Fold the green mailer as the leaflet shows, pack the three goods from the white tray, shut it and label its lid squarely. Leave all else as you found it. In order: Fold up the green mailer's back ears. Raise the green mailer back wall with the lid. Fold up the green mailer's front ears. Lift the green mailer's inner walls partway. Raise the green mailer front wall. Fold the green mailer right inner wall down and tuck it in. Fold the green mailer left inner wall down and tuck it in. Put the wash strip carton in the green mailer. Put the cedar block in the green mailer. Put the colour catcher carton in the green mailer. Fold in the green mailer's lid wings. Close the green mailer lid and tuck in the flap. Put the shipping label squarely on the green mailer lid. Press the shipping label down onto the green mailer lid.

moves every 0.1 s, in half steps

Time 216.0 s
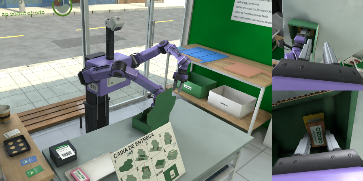C526 R551739634500600500562500578044e482638616 L583686643482597481578502438034e565630733

R500514500e504510498
Re502504500
R500502500
hold
hold
R500452500
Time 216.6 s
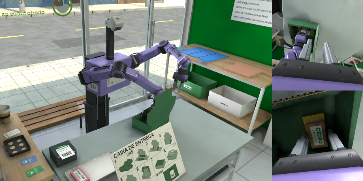C526 R551740634500600500562500578057e483639616 L583686643482597481578502438034e565630733

R496406496500500500523
R481374475500500498500
R460378449498502496500e427418466
R431412412496502494500e410424447
R408448381494504494500e398436433
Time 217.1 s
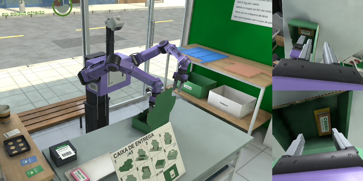C526 R545721626503600499563499578080e473627612 L583686644482596481578502438034e565630733

R392478361492504494500e388448427
R384492352492504494500e382460426
R380498350490504492500e378470430
R378500350490506492500e374478436
R378502348490506492500e372486440
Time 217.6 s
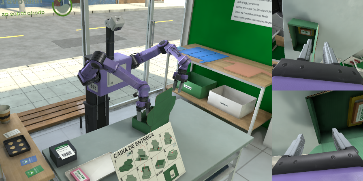C526 R524719598508599493565500576080e452619599 L583686643482597481578502438034e565630733

R378502348492506492500e372496446
R378504348492504492500e369506450
R378504348492504492500e367516456
R378504348490504494500e367526462
R378504350490506494500e369534468
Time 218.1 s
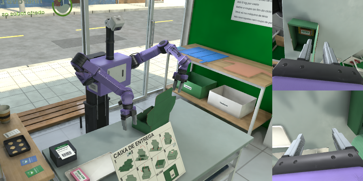C526 R502719570514598488567500574080e427620590 L583686643482597481578502438034e565630733

R378502348490506492500e373542474
R380504348490506492500e377550480
R381504346490506492500e382556484
R378504348490506492500e390564489
R379504346490506492500e400568493
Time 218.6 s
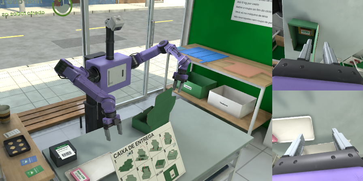C526 R480719542520596481570499571080e403629586 L583686643482597481578502438034e565630733

R378504348490506492500e412572495
R379504346490504494500e426574496
R379504346490504494500e440574494
R379504346490506494500e454574493
R379506346490506492500e470570489
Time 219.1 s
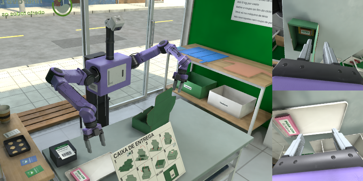C526 R458719514525594476572499570080e389643585 L583686643482597481578502438034e565630733

R379504346490506492500e486568486
R382504354490506492500
R409504391
R442502434
hold
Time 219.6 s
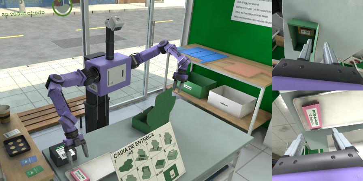C526 R441720492528592471574499568080e389652582 L583686643482597481578502438034e565630733

hold
hold
hold
R506538486
R515572476498502500500
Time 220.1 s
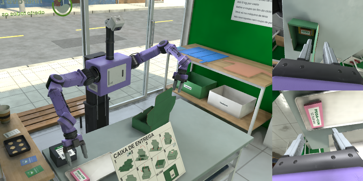C526 R441721491528591470574499567080e389652581 L583686643482597481578502438034e565630733

R519598475
R517602476
R510594484
R504582492498500500500
R500560498
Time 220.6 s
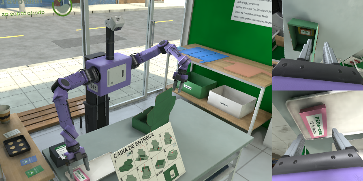C526 R443739487527591470574500567080e399656577 L583686643482597481578502438034e565630733

R500540500
hold
hold
hold
R500500500500500500460
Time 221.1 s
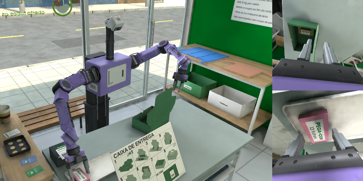C526 R443742487527591469574500567080e401658576 L583686643482597481578502438034e565630733

R500500500500500500460
R500500500500500500460
R500500500500500500490
R500500500500500500490
R500500500500500500490
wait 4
R500476502
R500448502
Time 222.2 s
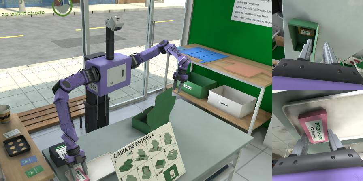C526 R443742487527591469574500567055e401658576 L583686643482597481578502438034e565630733

R502406504
R506378512500498500500e461462521
R523380541500488500500e445468528
R542402575500474502500e433484532
R559438608500462502500
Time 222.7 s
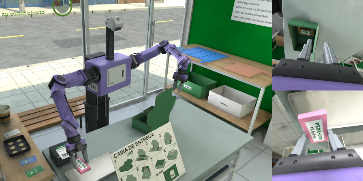C526 R446723491529591470571501570055e393652580 L583686643482597481578502438034e565630733

R572466626502454502500
R576486626502454500500e457492527
R571494618502458500500e497430524
R563498608502462500500e523396523
R559500612502462500500e539380525
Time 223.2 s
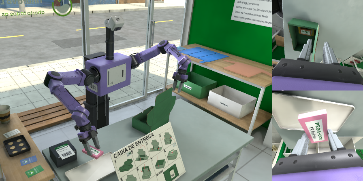C526 R459719513535591479550501587055e386646585 L583686643482597481578502438034e565630733

R564502624502458500500e543394527
R572502636500452500500e539412525
R578502642500450500500e533436521
R580502646502448500500
R582502649502448500500
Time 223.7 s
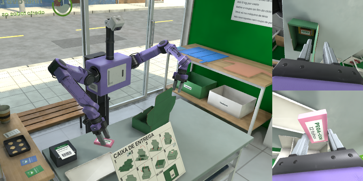C526 R472719537539591490523501597055e393630589 L583686643482597481578502438034e565630733

R584502651502448500500
R584502651502446500500
R584502651502446500500
R586502651502446500500e544494487
R592500647500446500500e559494482
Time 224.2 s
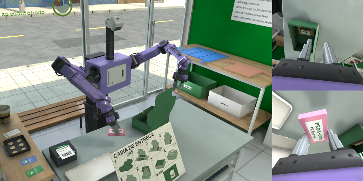C526 R488720564540592504489501599055e399626589 L583686643482597481578502438034e565630733

R596500641500446500500
R606500633500446500500
R614502627502448498500
R622502622502448498500
R626502620502448498500
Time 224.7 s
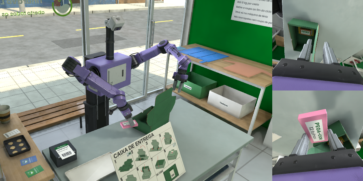C526 R507720588536592516457501590055e417625586 L583686643483597481578502438034e565630733

R629500618502446498500
R631500618502446498500
R631500618502446498500
R629500616502448498500
R601500593502460498500
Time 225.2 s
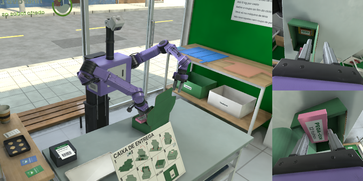C526 R531720608528592527429501571055e443629586 L583686643483597481578502438034e565630733

R564500562
hold
hold
R502500504502498500500
hold
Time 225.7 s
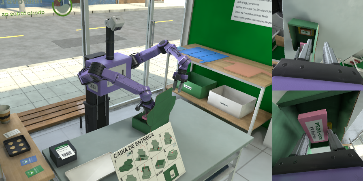C526 R539720616526592531422501563055e451631588 L583686643482597481578502438034e565630733

hold
hold
R498536502e506520492
R494570504500500498500
R494602504
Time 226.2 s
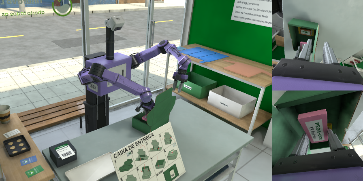C526 R539723616525592531422500562055e452634588 L583686644482597481578502438034e565630733

R496610502
R498598500
R498578500
R498552500
R498532500500500500515
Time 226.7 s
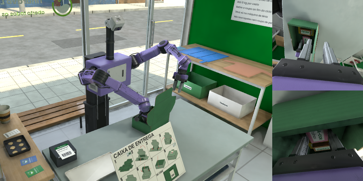C526 R539741616526591532422500562055e457642586 L583686643482597481578502438034e565630733

hold
hold
hold
hold
hold
R500450500
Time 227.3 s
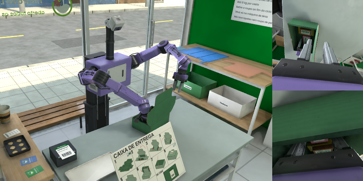C526 R539743616525591532422500562070e458643586 L583686643482597481578502438034e565630733

R498402500
R492358494
R476346485500500502465
R447350460498500504500e406434495
R418364438496500506500e382444490
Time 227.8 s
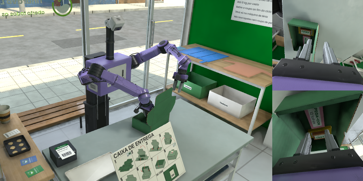C526 R536721614526592531422501563035e448632587 L583686644482597481578502438034e565630733

R394376417494500508500e364456488
R383382406494500508500
R389380401492498510500
R409376397492498510500
R461374395492498512500
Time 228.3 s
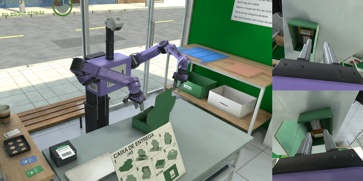C526 R517698598522594527422500563035e424625586 L583686643482597481578502438034e565630733

R517384394492500512500
R579428404492500512500
R618476421492500512500
R608506451494498508500
R573514474
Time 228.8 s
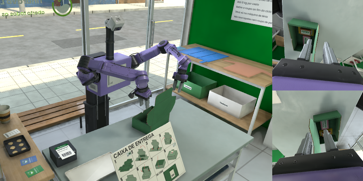C526 R528685581515596522422498563035e438623589 L583686643483597481578502438034e565630733

hold
hold
hold
hold
hold
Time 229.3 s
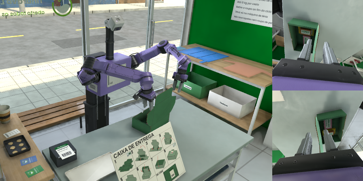C526 R531686579515597521422498562035e443625590 L583686643483597481578502438034e565630733

hold
hold
R500498500 L500500502
hold
hold
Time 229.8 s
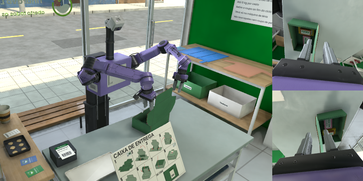C526 R532686579515597521422498562035e443625590 L583686644482597481578502438034e565630733

hold
hold
hold
hold
R504530506 L492528494500498500500
R508560512 L486556490
